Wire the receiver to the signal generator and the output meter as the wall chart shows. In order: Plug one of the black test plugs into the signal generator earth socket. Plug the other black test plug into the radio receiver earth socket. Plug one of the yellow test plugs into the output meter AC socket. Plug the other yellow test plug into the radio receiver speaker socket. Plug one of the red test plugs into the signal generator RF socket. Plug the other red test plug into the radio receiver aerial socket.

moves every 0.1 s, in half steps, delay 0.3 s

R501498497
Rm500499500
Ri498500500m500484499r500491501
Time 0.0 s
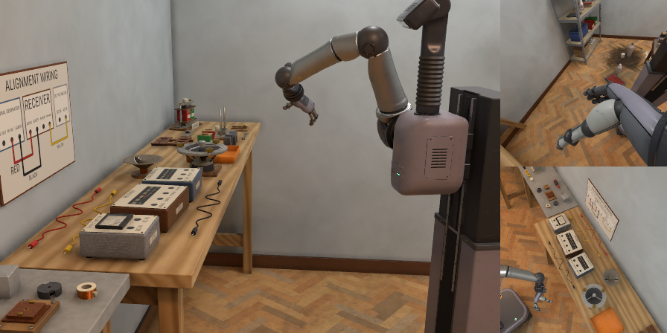C515 R542580716478561576593536498081t513490603i518589604m503590605r489590602e584518643

Ri496500500m500463488r500464495
Ri496500500m501452468r502446473
Ri497500500m502463463r502455456
Rm502483472r502478459
Rr501496477
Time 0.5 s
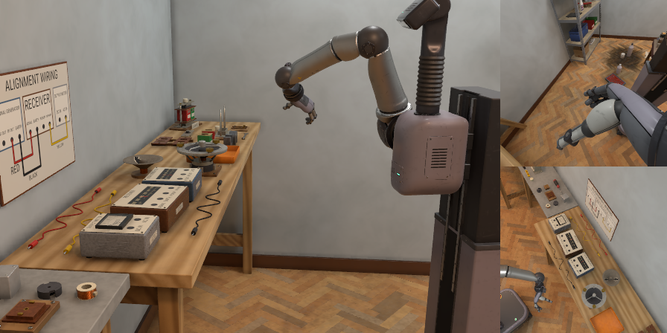C515 R542579716478561576593536498069t513490603i514589604m504554594r489555597e584518643

Rm500498494
Rm500499495r500500497
R502494499
R502482499e500484500
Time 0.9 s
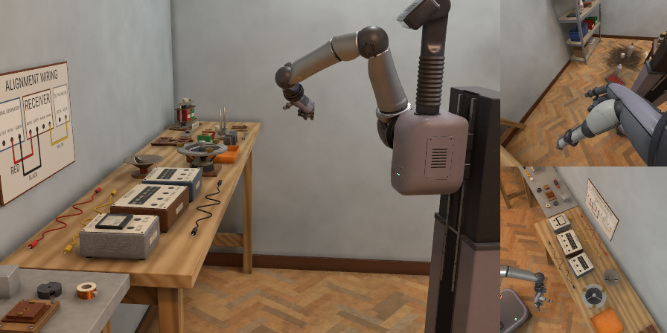C515 R542579716478561576593536498061t513489603i513589604m505537566r492533557e584518643

R502464499e500466500
R501446497e500450500
R501434497e503442501
R501434497e503442501
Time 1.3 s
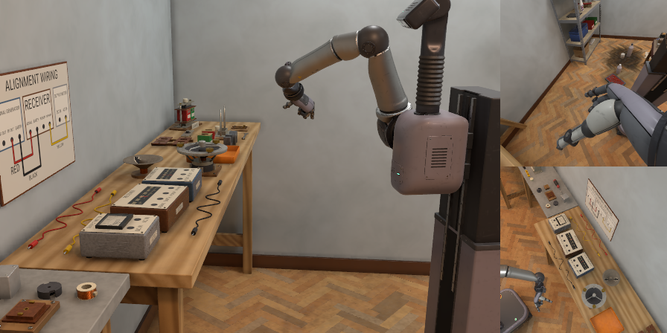C515 R542577716478561576593536498061t513489603i513589604m505536562r491533555e584516643

R501436497e503442501
R502442499e500444500
R501442497e500444500
R502446499e498444501
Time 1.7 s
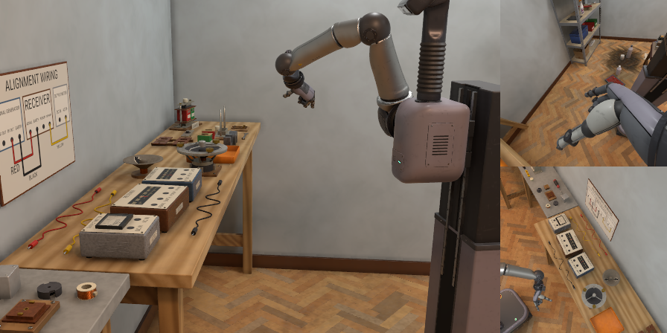C515 R542567716478561576593536498061t513489603i513589604m505536562r491533555e585506643

R501454497e494446499
R501470497e493460500
hold
hold
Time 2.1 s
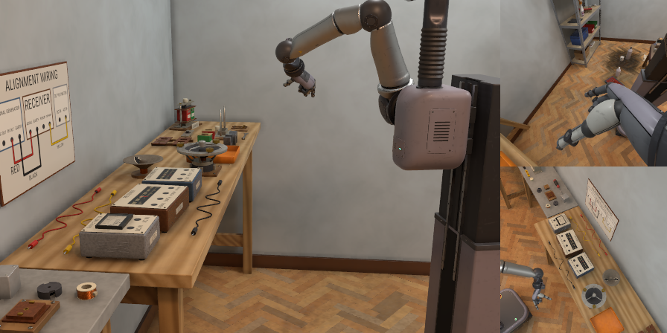C515 R542558716478561576593536498061t513489603i513589604m505536562r491533555e585497643

hold
hold
B502499500
B509494502
B520487504
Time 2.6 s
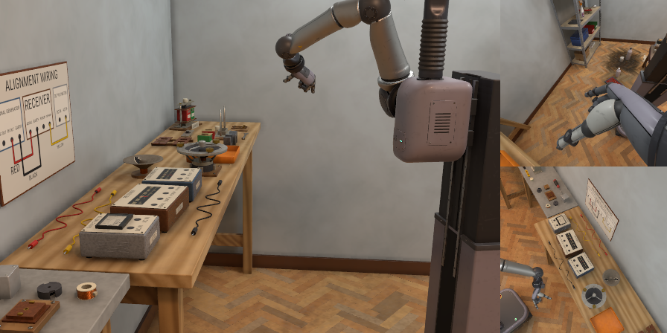C515 R542557716478561576593536498061t513489603i513589604m505536562r491533555e584495643

B533480506
R489504505 B543474507
B550469508
B554466509
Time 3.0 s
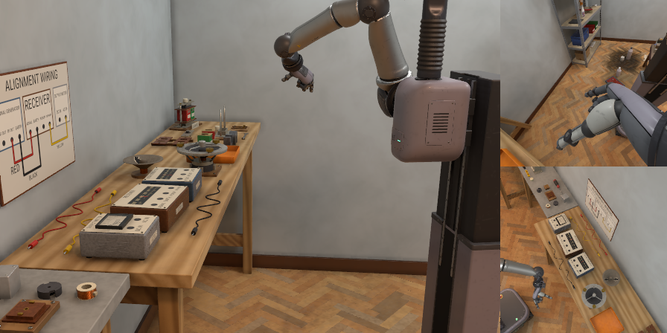C515 R537556718477561576593537499061t513489603i513589604m505536562r491533555e576495646

B555466509
B552468509
B546471508
B538476506
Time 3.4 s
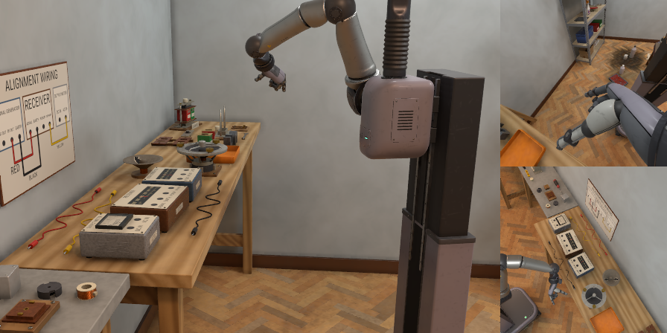C515 R512557727476561575593536501061t513489603i513589604m505536562r491533555e553495656

B527483504
B515491503
hold
hold
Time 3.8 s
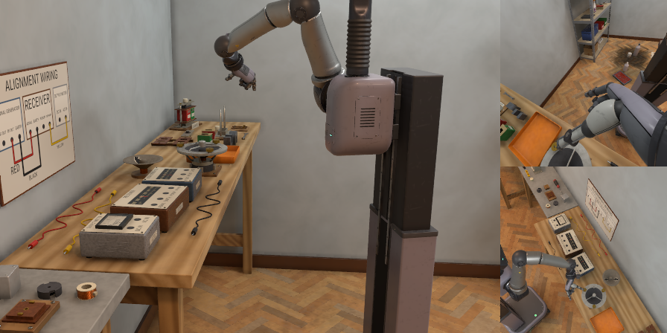C515 R489557734475561575593536502061t513489603i513589604m505536562r491533555e535494663

hold
hold
hold
hold
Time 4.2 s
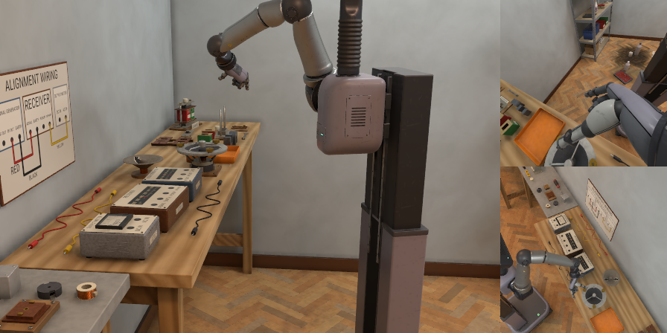C515 R488556734474561575593536503061t513489603i513589604m505536562r491533555e534494663

hold
hold
hold
hold
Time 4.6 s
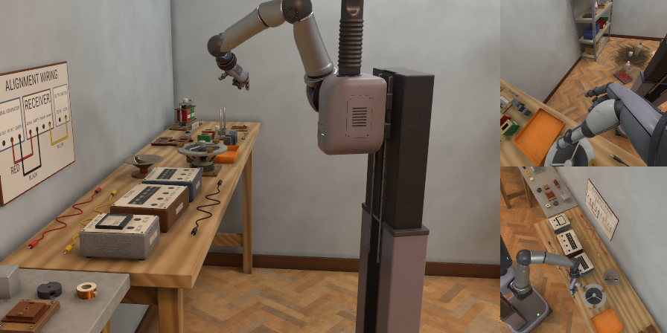C515 R487557734474561575593536503061t513489603i513589604m505536562r491533555e533495663

R497522485498498497500t500504501i500497501e498498516
R492546469494496494500t500509500i499490499e492496532
R485576452491494489500t500511496i500489496e479500540
R480596441486492486500t500513490i500487488e464506543
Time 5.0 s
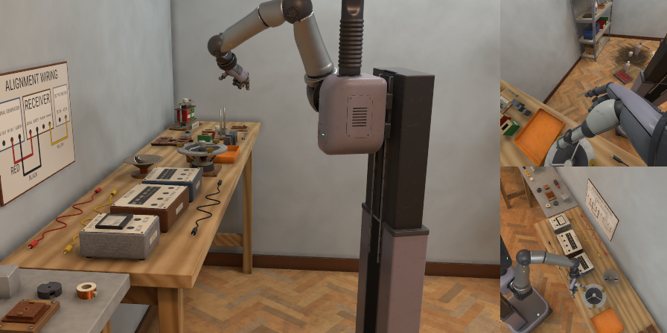C515 R487557734474561575593536503060t513490603i513588604m505536562r491533555e533494664

R478608433482488481500t500512487i500489487e449516543
R477614429480488477500t500512490i500490491e439526538
R479616428477486477500t501511494i501489496e432532550
R479616428477486477500t501511498i501489500e428542562
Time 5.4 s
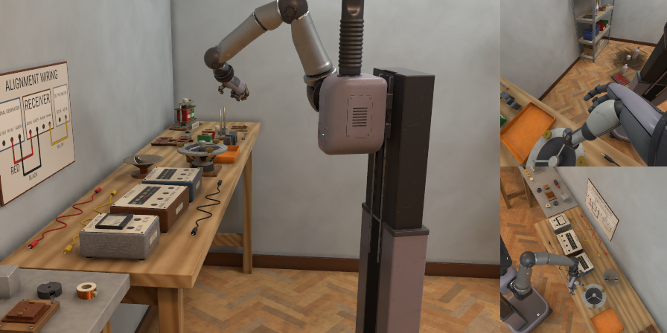C515 R485571726476568569596529505035t513506596i513571595m505536562r491533555e528495670

R477616429477486477500t501505499i501495500e424550570
R477616429477486477500t500502500i501496500e420562560
R477616429477486477500i500498500e419572537
R478616431478486478500e421582526
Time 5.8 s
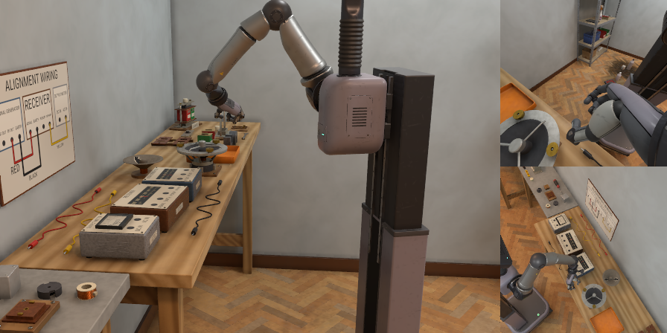C515 R481591714481579559598516510017t514518591i514559592m505536562r491533555e517501679

R479618432480488480500t500503500e424592519
R481618438481490482500t500502499i500497499
R486608454487492487500t501510497i502490496m500500498r500501498
R490590471490494492500t500503499i500497499m500501500r500501500
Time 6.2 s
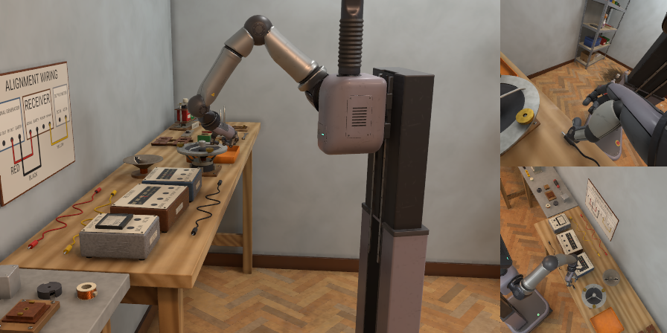C515 R477610702488587548599505516016t514518591i514558592m505536562r491533555e504514684

R496558483t500501501i499503501r500500501
R500530493i499506502
R502512496t500498501m500500501
R502502499
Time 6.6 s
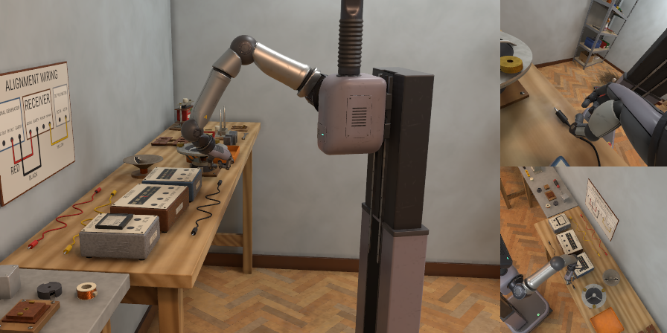C515 R475626696492590542598500519009t514523589i515553590m505537561r491534555e495527684

hold
hold
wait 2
R503496498
hold
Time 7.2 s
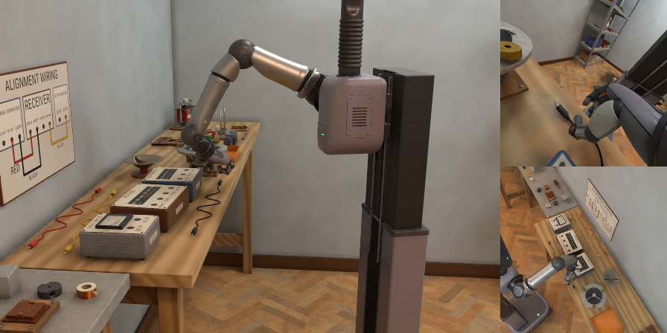C515 R475628696492591542598500519013t514522590i514557591m505537562r491534556e495528684

hold
R502498496
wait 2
R504514507
R505532516
R505546526
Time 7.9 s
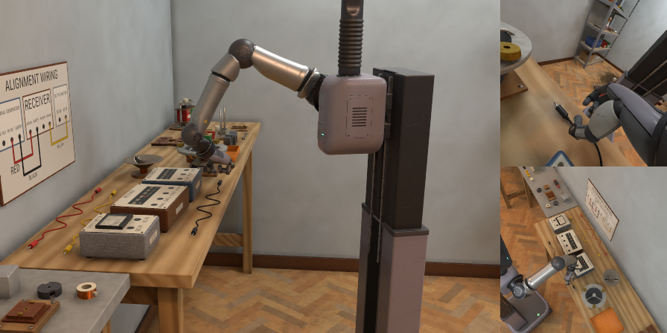C515 R475627696492591542598500519013t514522590i514557591m505537562r491534556e495528683

R503550529500498500500
R502542528
R500532522
R502518513
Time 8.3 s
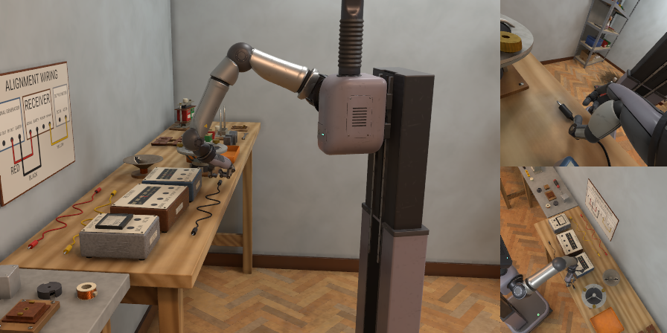C515 R476634699492591542598500519013t514522590i514557591m505537562r491534556e493532685

hold
hold
hold
hold
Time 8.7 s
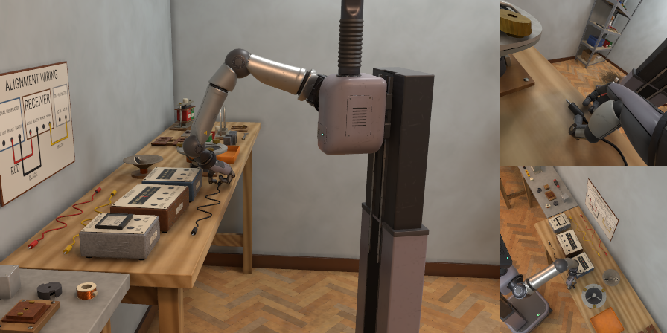C515 R476638702492591541598500520013t514522590i514557591m505537562r491534556e492536686

hold
R501500497
R501502497
R501504497
R502506499
hold
R502504499
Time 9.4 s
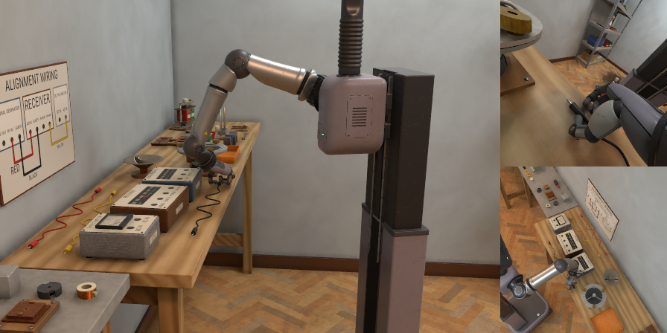C515 R476638702492591541598500520013t514522590i514557591m505537562r491534556e492536686

R502504499
R502506499
hold
R502506499
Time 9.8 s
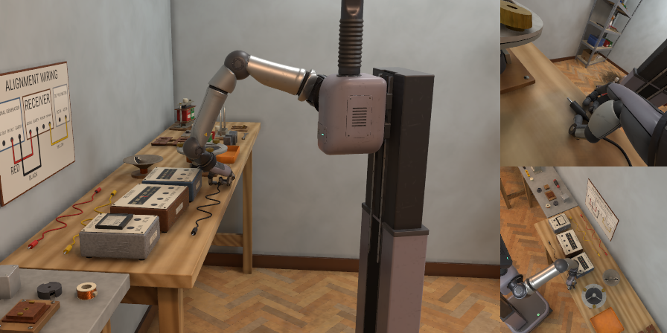C515 R475639702491591541598500520013t514522590i514557591m505537562r491534556e492537686

R502498499
hold
hold
Ri500500501
hold
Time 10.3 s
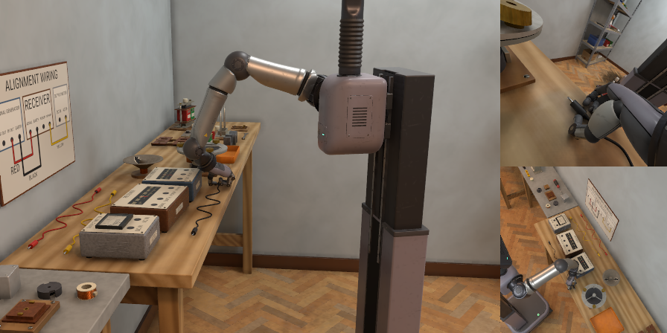C515 R475640702491591541598500520013t514522590i514557591m505537562r491534556e492537686

hold
R499500496
R497502495t500504500i500496500
Rt500505500i500495500
Ri500495500
Ri501495500
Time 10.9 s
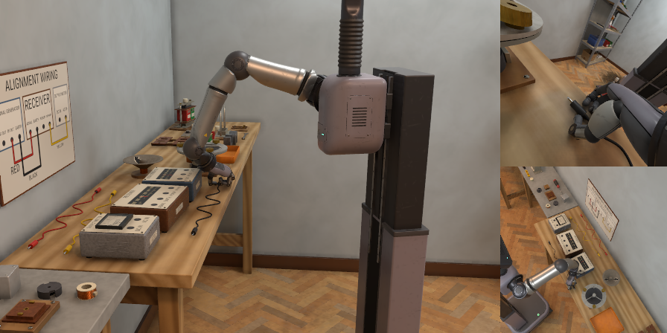C515 R475640702492591542598500520012t514522590i515556592m505537562r491534556e491537686

Ri501495500
Rt500502500i501495500
Rt500500499i500498499
Rt500506497i501494496m500500498r500500498
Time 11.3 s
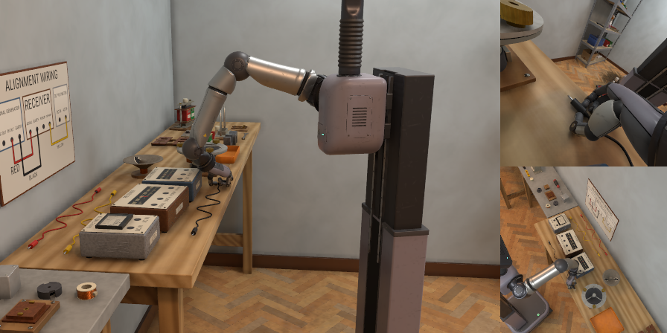C515 R475640702491591541598500520005t515526590i515551592m505537562r491534556e491538686

Rt501511494i502490493m500500497
Rt501513494i502489493r500500497
Rt501509497i501492497m500500497
Rt501504500i499495499m500500497r500500498
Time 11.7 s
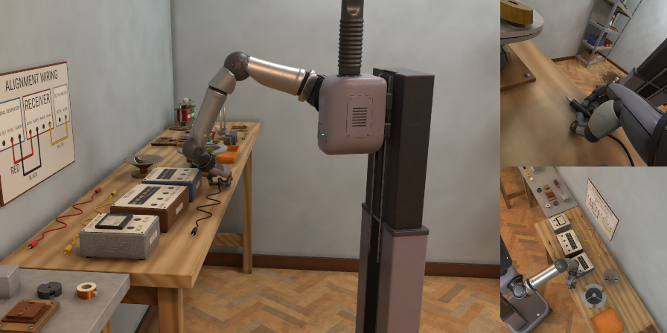C515 R475640702491591541598500520003t515527589i516548590m505537561r491534554e491538686

Rr500500498
Rt501505499i500494497m500500497r500500498
Rt501507497i501493496r500500498
Rt502509496i502491495m500500498r500500498
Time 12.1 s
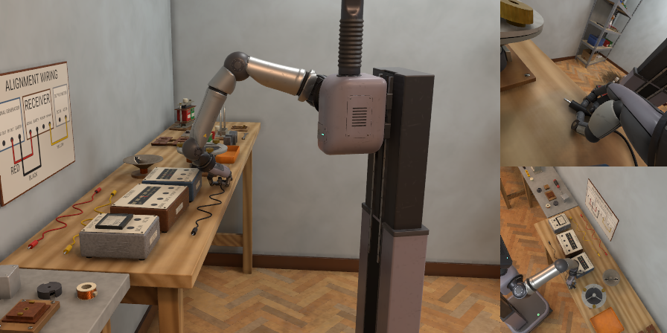C515 R475640702491591541598500520003t514527590i515548591m505537557r491534552e491538686

Rt502510495i502490494m500500498r500501498
R501490497500496500500t502512494i502489493m500500498r500501498
R502470499500488500500t501508497i501492496r500501498
R501454497500472500500t501504499i500495498m500501498r500501498
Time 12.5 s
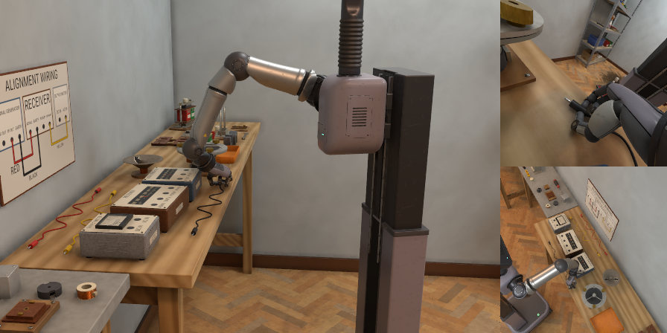C515 R475640702492591541598500520002t515528589i516548591m505537555r491534550e491538686

R502450499499452498500
R501454497501434497500r500501499
R498458497501424494500t501505498
R494464494502422492500
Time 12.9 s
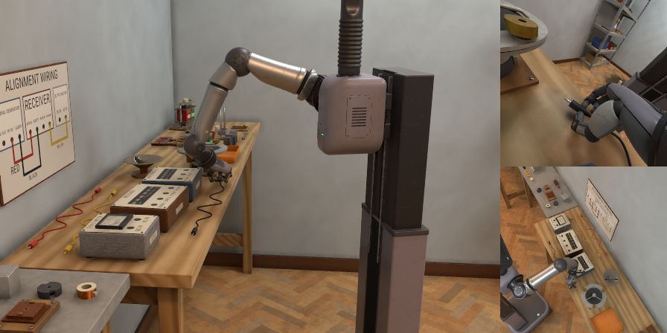C515 R475635702487591540595500532003t515527590i515548591m505538552r491535547e493532685

R491468494503422491500e525456457
R490472492505422489500
R487474492507422488500
R487476492509422485500
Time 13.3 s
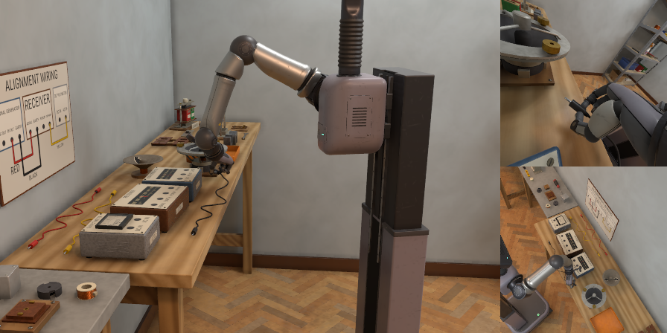C515 R473629701475591532573497569003t515527590i515548591m505538552r491536547e497524679

R485478491511424483500
R485480491512424482500
R485482491513424484500
R485482491515424483500
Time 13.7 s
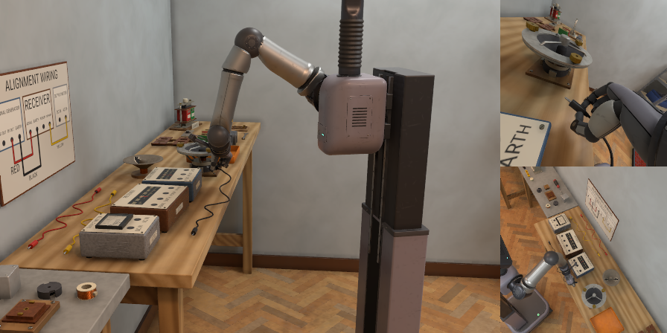C515 R471625700470592523536489593003t515527590i515548591m505538552r491536547e501518673

R486482490518426483500
R485482488519426482500
R486482490522426483500
R483482489522426483500
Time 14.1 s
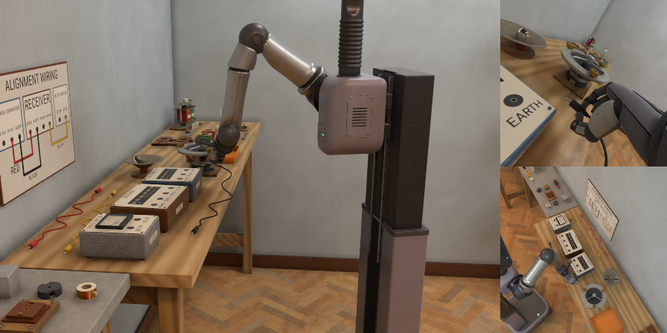C515 R468622698470594518493480598003t515527590i515548591m505538552r491536547e504516667

R485482491525426483500
R483484489526428485500
R485484488529428486500
R487486487530428487500
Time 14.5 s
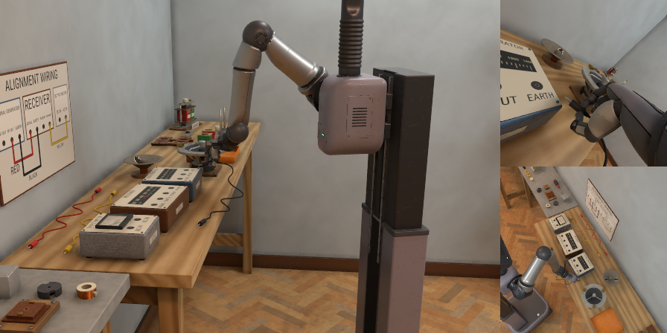C515 R465620697472594517453471583003t515527590i515548591m505538552r491536547e507514663

R485484488533428488500
R487486487533428488500
R485484488534430490500
R487484487536430493500
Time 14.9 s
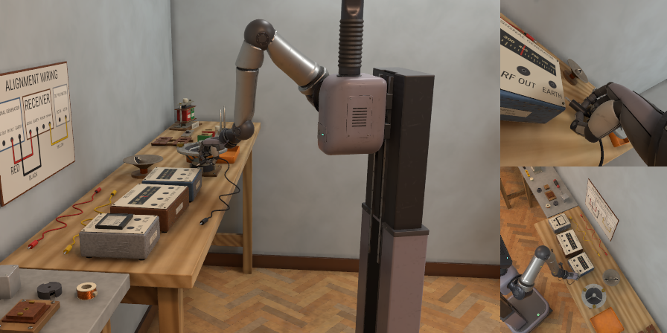C515 R463617696472593522422464552003t515527590i515548591m505538552r491536547e507513662

R487484487537430495500
R487486487538430496500
R488486489539432498500e492502517
R488488489540432500500t501507497i501494496e489504519
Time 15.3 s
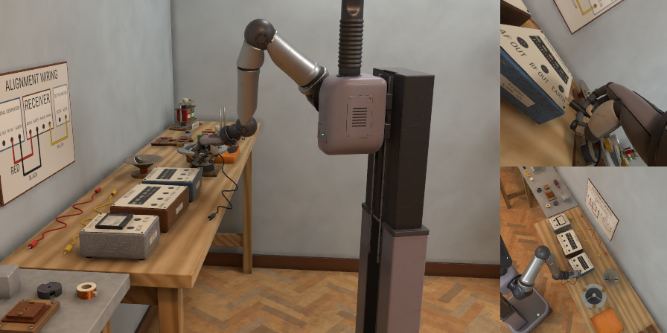C515 R460615694466590528408462511003t515527590i515548591m505538552r491536547e507513662

R488486489541432504500t501506498i501495497
R488486489542432506500t501507497i501494496
R488486489542434508500t501508497i502492496
R488486489542436508500t501510496i502491495e489516498
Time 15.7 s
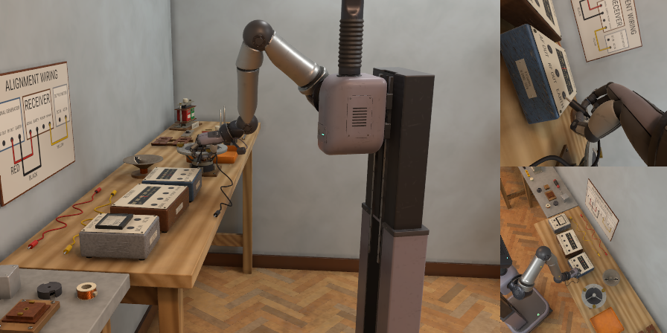C515 R457613693455583533412465467003t515527590i515548591m505538552r491536547e506514664

R488486489541440511500t501508496i501492496e491510511
R487488492540442514500t501509496i501491495e488510515
R487488492537444516500t501508497i501492496e486518504
R487488492537446516500t501505498i501495497e485524495
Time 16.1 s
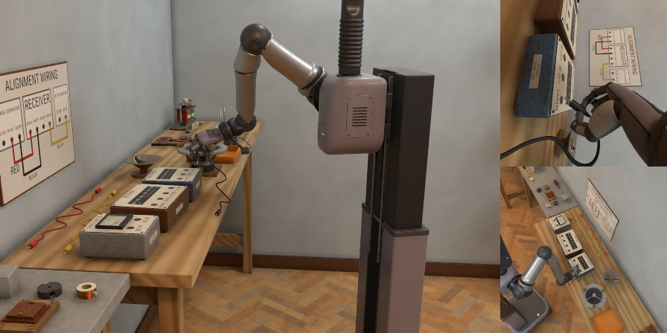C515 R455610691439573532433474431003t515528590i516548591m505538552r491536547e504517663

R486488490535450517500
R486488490534452518500
R486490490532456520500
R485490491529458519500
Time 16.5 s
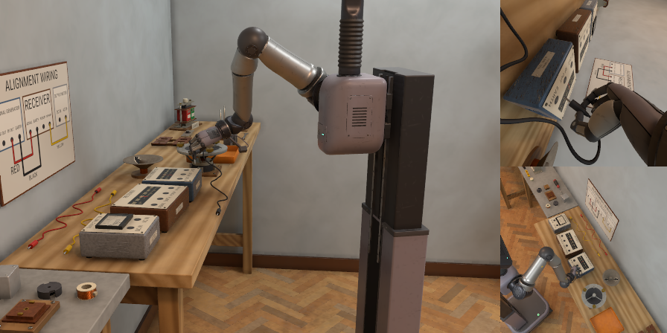C515 R452608690424561525459486410003t515527590i516548591m505538552r491536547e502520664

R485492491527462518500
R485498491523468516500
R485510491515478512500
R486516490510488508500
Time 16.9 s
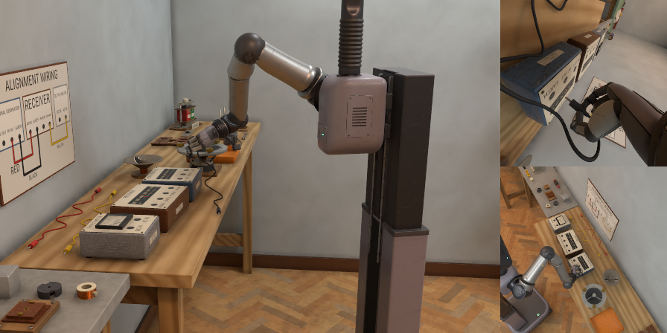C515 R449606688414549514483499401003t516527590i515548591m505538552r491536547e500524662

R490514492
R495508496
hold
hold
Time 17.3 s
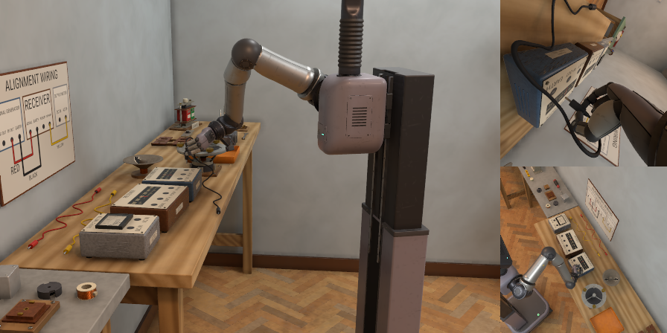C515 R446608687410543509493505400003t516527590i515548591m505538552r491536547e498528662

hold
R502506499505500504500
R503512498509500506500
R504518499512500507500
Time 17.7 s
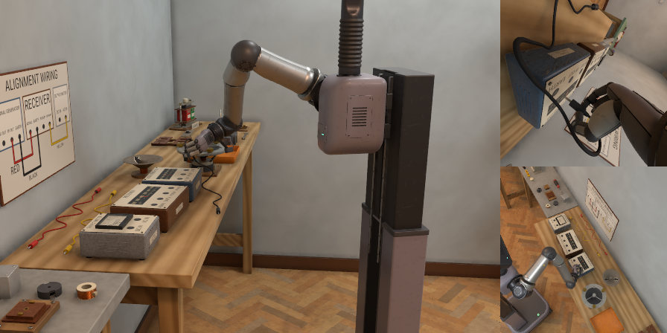C515 R446608687410543509493506400003t516527590i515548591m505538552r491536547e497528662

R504520499509500506500
R503516498
R502512499
R502508499
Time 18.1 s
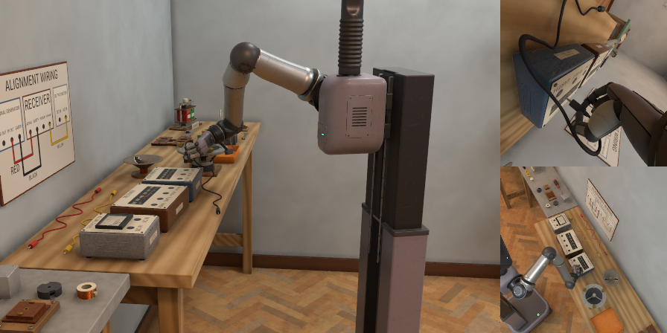C515 R446611687409539511493510401003t516527590i515548591m505538552r491536547e497530661

R502508499
R502508499
R501506497
R502504499
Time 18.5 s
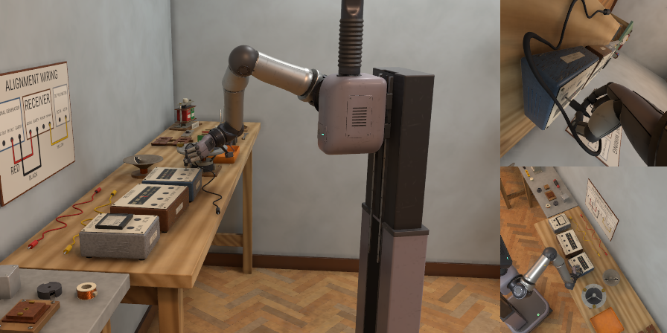C515 R446613687408538511493511401003t516527590i515548591m505538552r491536547e496532662

hold
hold
hold
R501506497t501511494i502490494m500500501r500500501
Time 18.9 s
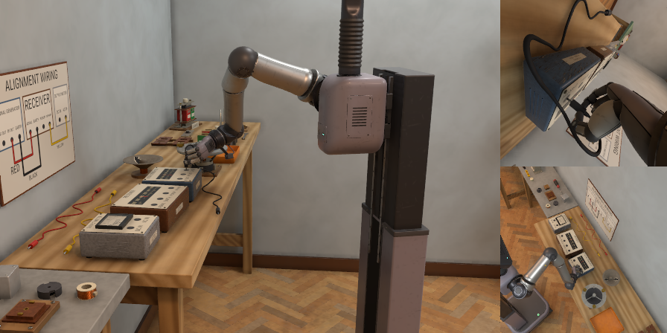C515 R446614687408538511493511401003t515527590i515548591m505538552r491536547e495533662

R501510497t502518490i504484489
R501514497t503523486i505480485
R500516500t504524485i506478483
R502518499t504524484i506477481r500500499
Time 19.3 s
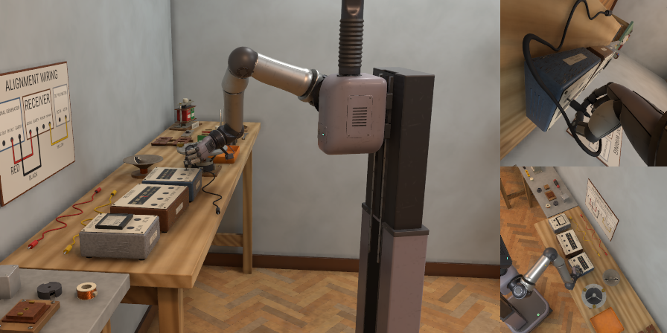C515 R446614687408538511493511401002t515528589i516548591m505538553r491536547e495533662

R503520501
R502522499
R502522499
hold
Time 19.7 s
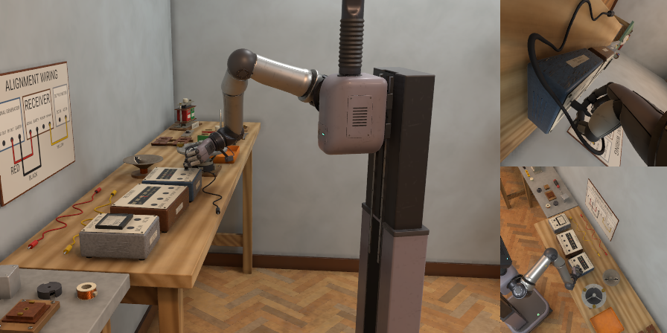C515 R446616687408538511492511401001t514530589i515548591m505538553r491536547e494535663

hold
hold
R502506499
R502496499t504518488i505481486
